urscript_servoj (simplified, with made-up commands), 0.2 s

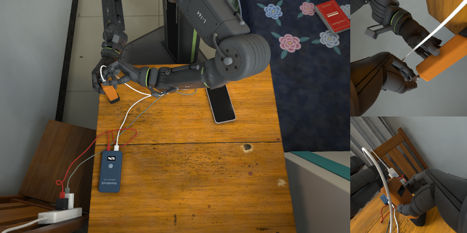R joints 9 -1 -68 92 -51 -27 141, 356 255 731, 12 97 -20, 99 -12 3, 31, tips 14 15 105, 20 59 105, 5 58 106, -8 35 52, -18 34 47. L joints 31 95 -94 130 61 47 -101, 351 263 803, 99 -10 -4, 10 100 -1, 3, tips 13 -29 105, 20 -45 106, 6 -44 106, -8 -34 54, -18 -33 48. Torso joints 593. Base. Camera 364 714 1551, -17 -29 -94, -85 53 0
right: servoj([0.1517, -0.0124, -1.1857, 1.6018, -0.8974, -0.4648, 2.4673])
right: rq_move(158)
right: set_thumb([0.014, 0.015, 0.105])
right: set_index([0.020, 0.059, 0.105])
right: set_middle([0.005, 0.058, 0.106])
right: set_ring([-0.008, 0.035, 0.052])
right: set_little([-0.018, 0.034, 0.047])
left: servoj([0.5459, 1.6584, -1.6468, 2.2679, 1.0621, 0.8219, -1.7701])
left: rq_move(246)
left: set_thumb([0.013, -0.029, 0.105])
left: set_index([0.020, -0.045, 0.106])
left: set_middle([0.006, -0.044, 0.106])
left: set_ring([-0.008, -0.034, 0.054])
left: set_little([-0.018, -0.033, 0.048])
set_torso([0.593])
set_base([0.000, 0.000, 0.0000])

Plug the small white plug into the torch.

right: rq_move(207)
right: set_thumb([0.014, 0.029, 0.102])
right: set_index([0.019, 0.053, 0.104])
right: set_middle([0.005, 0.051, 0.103])
left: servoj([0.5433, 1.6522, -1.6492, 2.2602, 1.0608, 0.8253, -1.7711])
left: rq_move(255)
left: set_thumb([0.013, -0.034, 0.104])
left: set_index([0.020, -0.043, 0.105])
left: set_middle([0.005, -0.041, 0.104])
left: set_ring([-0.008, -0.034, 0.053])
set_base([0.000, 0.000, 0.0002])
